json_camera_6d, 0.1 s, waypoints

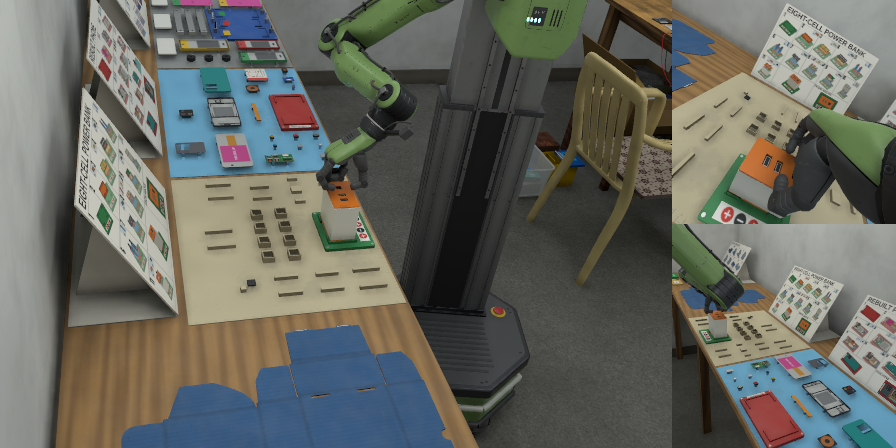R 12 -69 1483, -8 87 48, -96 6 -27, 19, tips 17 22 106, 18 70 107, 6 43 73, -10 40 65. Base. Camera 922, 10 -80 -59
{"arm": {"position": [0.012, -0.069, 1.483], "rotation": [0.259, 0.487, -0.834, -0.963, 0.058, -0.265], "gripper": 0.019, "thumb": [0.017, 0.022, 0.106], "index": [0.018, 0.070, 0.107], "middle": [0.006, 0.043, 0.073], "ring": [-0.010, 0.040, 0.065]}, "base": [0.000, 0.000, 0.000]}

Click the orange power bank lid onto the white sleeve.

{"arm": {"position": [0.012, -0.070, 1.483], "rotation": [0.259, 0.487, -0.834, -0.963, 0.062, -0.263], "gripper": 0.016, "thumb": [0.017, 0.023, 0.106], "index": [0.017, 0.070, 0.107], "middle": [0.006, 0.043, 0.074], "ring": [-0.010, 0.040, 0.066]}, "base": [0.000, 0.000, 0.000]}
